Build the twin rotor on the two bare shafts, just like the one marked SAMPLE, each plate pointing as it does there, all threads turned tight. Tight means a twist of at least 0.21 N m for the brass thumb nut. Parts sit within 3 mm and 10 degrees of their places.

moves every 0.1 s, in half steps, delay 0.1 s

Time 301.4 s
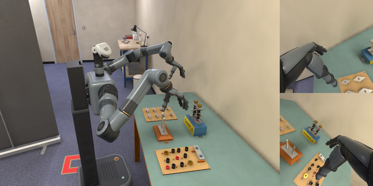C523 R542609466501600501594499535096t517487622i529606624m506607625r482607621e459622431 L569604579500600501406500465096t517513622i529394623m506393625r482393621e480574629

hold
B499500495
B497500484
B494500467
R497500495 L497498495 B492500452
R495500493 L496498492 B490501440
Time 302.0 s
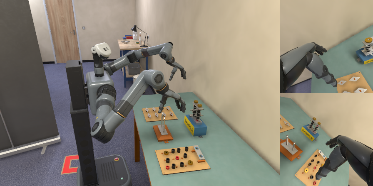C523 R533609455500600500596499527096t517487622i529606623m506607625r482607621e447621427 L569604566500600500404500473096t517513622i529394623m506393625r482393621e485574622

B488501433
B487501430
R497498500 L499498502 B487501431
B488501434
B489501443
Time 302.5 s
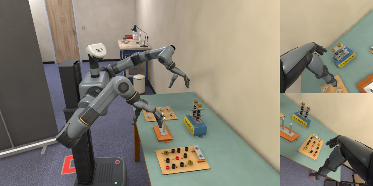C523 R497609426501600501600499501096t517487622i529606623m506607625r482607621e408622421 L561604523500600501400500498096t517513622i529394623m506393625r482393621e495574600

B491500454
R502500504 B494500469
L503500505 B497500484
R506500505 L505502507
hold
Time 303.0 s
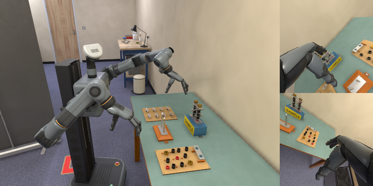C523 R481610417501600501600499491096t517487622i529606623m506607625r482607621e392622422 L555604508501600501400500509096t517513622i529394623m506393625r482393621e497574591

hold
hold
hold
hold
hold
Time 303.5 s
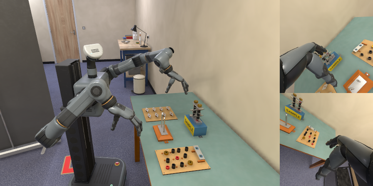C523 R482609418501600500600499491096t517487622i529606623m506607625r482607621e392622422 L555604508500600501400500509096t517513622i529394623m506393625r482393621e497574591

hold
R500492500e500492500 L500492500e500492500
R500478500e500478500 L500478500e500478500
R499464502e500464500 L499464502e500464500
R499454502e501458498 L499454502e498458499
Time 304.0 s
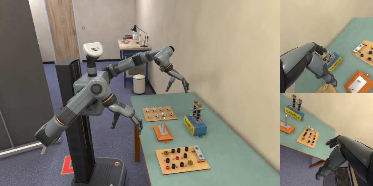C523 R482605418501600500600499491096t517487622i529606623m506607625r482607621e392617422 L555600508500600501400500509096t517513622i529394623m506393625r482393621e497570591

R499450502e504456498 L499450502e498458499
R500452500e504456498 L500452500e500458497
R500458500e500458500 L500458500e500458500
R500458500e500458500 L500458500e500458500
R500458500e500458500 L500458500e500458500
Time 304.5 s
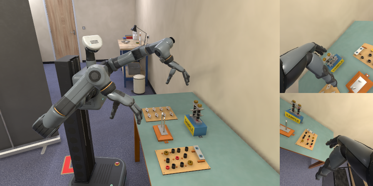C523 R482592418501600500600499491096t517487622i529606623m506607625r482607621e393605422 L555587508500600501400500509096t517513622i529394623m506393625r482393621e497558591

R500458500e500458500 L500458500e500458500
R499460502e500460500 L500460500e500458500
R500460500e500460500 L500460500e500458500
R500458500e500458500 L500458500e500458500
R500462500e497460500 L499462502e502460501
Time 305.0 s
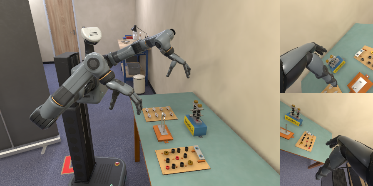C523 R482581418501600500600499491096t517487622i529606623m506607625r482607621e393594422 L555575508500600501400500509096t517513622i529394623m506393625r482393621e497547591

R500474503e495468503 L499474502e502466504
R500490503e499484502
R500498500e496496502 L500498500
hold
hold
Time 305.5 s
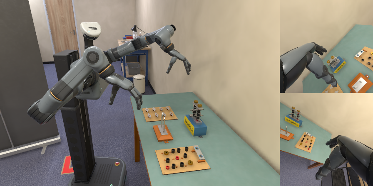C523 R482577418501600500600499491096t517487622i529606623m506607625r482607621e392589422 L555572508500600501400500509096t517513622i529394623m506393625r482393621e497542592

hold
hold
Rm500495500r500499500
Rm500471496r502482501
Rm500447478r504452490
Ri500499500m500447461r505438462
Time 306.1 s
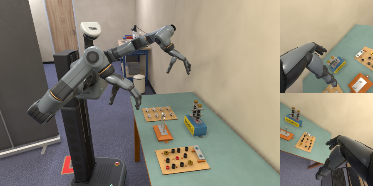C523 R482577418501600500600499491088t517487622i529606623m506577620r484586621e392589422 L555572508500600501400500509096t517513622i529394623m506393625r482393621e497542592

Rm500467456r503455450
hold
Rm500497487r500497480
Rr500500492
Rr500500495
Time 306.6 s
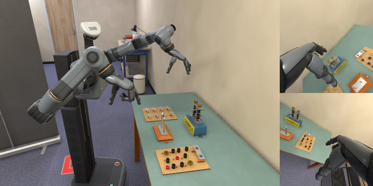C523 R482577418501600500600499491071t517487622i529605624m506544576r487540569e392589422 L555572508500600501400500509096t517513622i529394623m506393625r482393621e497542592

Rr500500498 Lm500505500r500501500
Lm500529496r502518501
Lm500553478r504547491
Li500501500m500553461r505563462
Lm500533456r503546446
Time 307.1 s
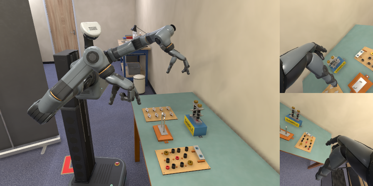C523 R482577418501600500600499491071t517487622i529605624m506544575r487541567e392589422 L555572508500600501400500509077t517513622i529394624m506444604r486440611e497542592

hold
hold
Lm500501496r500500495
hold
L500502500499500502500r500500499
L498510493496502505500
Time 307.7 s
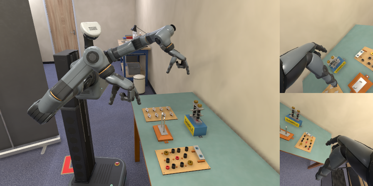C523 R482577418501600500600499491071t517487622i529605624m506544575r487541567e392589422 L555572508500600501400500509071t517513622i529395624m506456575r487460567e497542592

L494522485490502510500
L491534480483504514500
L486544473479504519500
L481550466472504524500e514536509
L474554456465502530500e513540513
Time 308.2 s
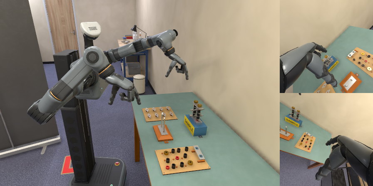C523 R482577418501600500600499491071t517487622i529605624m506544575r487541567e392589422 L552581502487598487401489513071t517513622i529395624m506456575r487460567e500549593

L470554452458498535500e516554518
L463552444451494540500e518566515
L459546440446488546500e515572520
L456536437441482552500e512580520
L451524436436474561500e509592523
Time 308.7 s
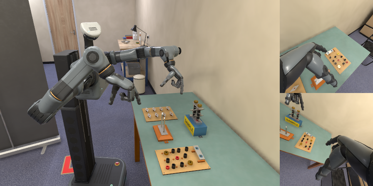C523 R482577418501600500600499491071t517487622i529605624m506544575r487541567e392590422 L541594485457573446410461518071t517513622i529395624m506456575r487460567e504567597

L452508439433468569500e503596521
L457492449432462579500
L464478462430458590500
L478468479429456602500
L497462503428456612500
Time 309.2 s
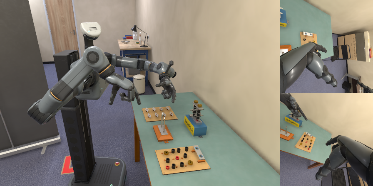C523 R482577418501600500600499491071t517487622i529605624m506544575r487541567e392589422 L530590470461490408447422531071t517513622i529395624m506456575r487460567e502595603

L515462528427458619500
L533468554425458625500
L546484577423462631500
L552504597417464631500
L556524614414464629500e415604512
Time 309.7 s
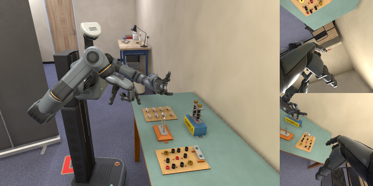C523 R482577418501600500600499491071t517487622i529605624m506544575r487541567e392589422 L541580483549435442516441579071t517513622i529395623m506456575r487460567e487623609

L552546629411466626500e410588514
L543566637408466621500e403582511
L531584642406462614500e397574506
L512596642406458607500e395562504
L493604640408454598500e397552503
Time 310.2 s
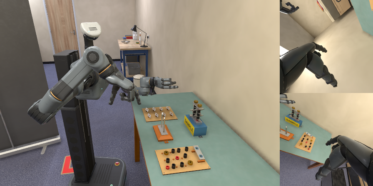C523 R482577418501600500600499491071t517487622i529605624m506544575r487541567e392589422 L554600521600508500497540591071t517513622i529395623m506456575r487460567e462643613

L477606631410448589500e398542501
L464606626414444582500e402532499
L450600617420444574500e406524498
L439592608427442567500e410516496
L433582597436440559500e417510494
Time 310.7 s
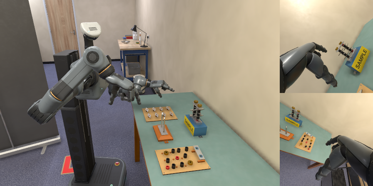C523 R482577418501600500600499491071t517487622i529605624m506544575r487541567e392589422 L543630556561579501422559523071t517513622i529395623m506456575r487460567e435651613

L430572588444442552500e424504494
L429562576452446546500e433500494
L431552565461450541500e441498493
L436542556468454536500e451496493
L443534547473460530500e460496495
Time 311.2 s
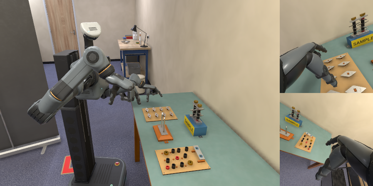C523 R482577418501600500600499491071t517487622i529605624m506544575r487541567e392589422 L523648576526594480410516459071t517513622i529395623m506456575r487460567e416650612

L454526537481466523500e468496494
L464518528486474517500e475496495
L473512520490482512500e484496497
L485506511496490507500e493498499
L495502503500496503500
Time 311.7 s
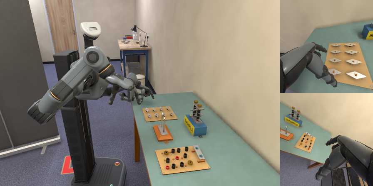C523 R482577418501600500600499491071t517487622i529605624m506544575r487541567e392589422 L512654583517594470423493437071t517513622i529395623m506456575r487460567e410649611

hold
L500500500
hold
R502502501500502500500t500503501i499492502 L500504500t500497501i499508502
R514524501503508500500t500508502i499487502 L500530500t500492502i499513502e489496522
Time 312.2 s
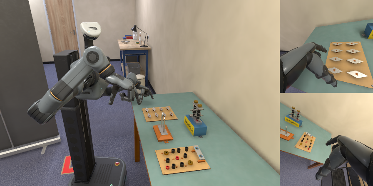C523 R482577418501600500600499490070t517487622i529603624m506544575r487541567e392589422 L511654584517594470424493436070t517513622i529397624m506456575r487460567e410649611

R529550503504516498500t500512502i499485501 L500558503499500502500t500488501i499516498e479490529
R540570505507522498500t500510501i499489500 L500568503t500490501i499511495e472490518
R547582505508526496500t500511500i499490500 L500560503t500490498i500510489e475492508
R550588505509528495500t500510500i499489500 L500536500t500490492i499511486e486494504
R550588505508530494500t500510500i499489500 L500512500t500488486i499511489e495498503
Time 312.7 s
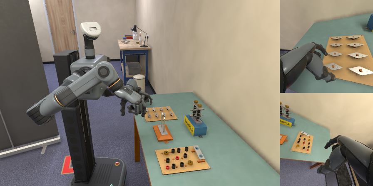C523 R493596420504600507595499470043t517504624i527583625m506544575r487541567e389592423 L511669584516594470424492436041t517495622i527419615m506456575r487460567e404647616

R549588507508530494500t500510500i499489500 Lt500489486i499510495
R549588507509528495500t500509500i500495500 Lt500489491i500503499
R549590507508528496500t500508500i500494500 Lt500494498
R550590505507530495500t500508500i500496500 Lt500496500i499506498m500500499r500500499
R550588505508530494500t500504500i500498500 Lt500499499i500503500m500500501r500500501
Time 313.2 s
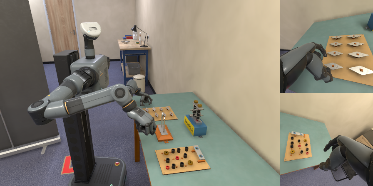C523 R507621422510599514584500445024t517517624i526571625m506544575r487541567e392590422 L511669584516594470424492436023t517481609i526428609m506456575r487460567e404647616

R550586505508528494500t500507499i499489498m500500499r500500499 Lt500498498i500503499m500499500r500500499
R549586504508528494500t500501500i500499500r500499500 Lt501489496i500508497m500500498r500500498
R549586504508530494500t500504499i500497499 Lt500498499i500499500m500500499r500500499
R550588502508530494500t500501500i501505501 Lm500500501r500500501
R550588502508530494500m500500501 Lt499503501
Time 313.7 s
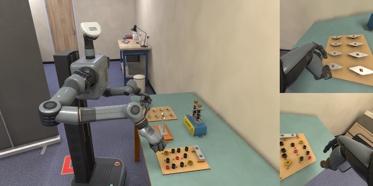C523 R521644424518596519566503425017t517523623i525567625m506544574r487540567e405592419 L511669584516594470424493436016t518476606i526432608m506456574r487460566e404647616

R547588503508530494500r500501500 Lm500500501
R543588504509528495500
R529576506507524495500
R516558503505518497500
R507534501503510497500
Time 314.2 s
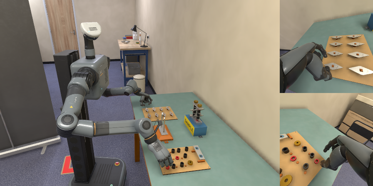C523 R531665426526594522548507412018t517523624i526570625m506544575r487541567e416610424 L512669584516594470424492436018t517477607i526430609m506456575r487460567e404647616

hold
hold
hold
R502514507 L500516490
R507528514499502502500 L502534481500502500500
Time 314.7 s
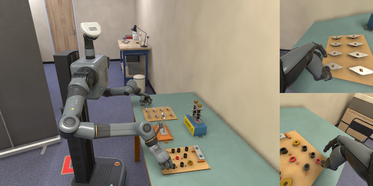C523 R532668426527594521546507412018t517523624i526570625m506544575r487541567e417612425 L511670583516594470424492436018t517477607i526430609m506456575r487460567e404647616

R508530512 L504538483
R508524509500500500500 L505532488
R506524508 L502518494
R505520504
R503512503
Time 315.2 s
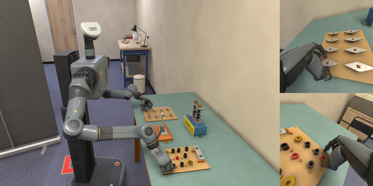C523 R534675429527594521546507411018t517523624i526570625m506544575r487541567e419617428 L512677580516594470423492437018t517477607i526430609m506456575r487460567e404647615

hold
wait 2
R499502502t500505500i500493500 L500502500t500496500i499504500
R499504502 L498504499501500498500
Ri499493499 Li499504500
Rt499504500i499492499 L500502500t500497500i499504500
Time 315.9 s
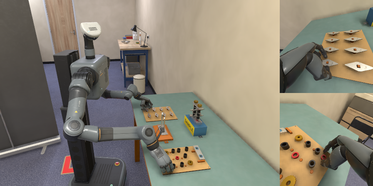C523 R534676429527594521546507411012t517526624i525565626m506544575r487541567e419618428 L512677580516594470423493437014t517474607i526433609m506456575r487460567e404647615

Rt499499500 Li499504500
Lt500500501i499504500
Rt500503499i500498499m500500499 Lt501499499i500502499m500500499r500500499
R500500500t501510498i500493497m500500498r500500498 Lt501498499i500502498m500500497r500500498
R500488500t501516496i499488495m500500497r500500497 Lt501495498i500504498r500500497
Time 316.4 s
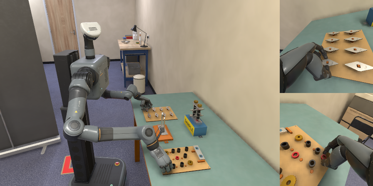C523 R534676429527594521546507411009t517527623i525559625m506544575r487541567e419618428 L512677580516594470423493437011t517474607i526436609m506456575r487460566e404647615

R501470498t502517496i499487495m500500497e500482490 Lm500500497r500500497
R500452500t502510497i499491497m500500497r500500497e500474484 L500492500i499506499m500500497r500500497
R502446501t503505499i500495499m500500497r500500497 L500484500t500495499i499507498m500500497r500500497
R502466501m500500497 L500476500
Rm500500497r500500497 L500468500t500493498i499508496m500500497r500499498
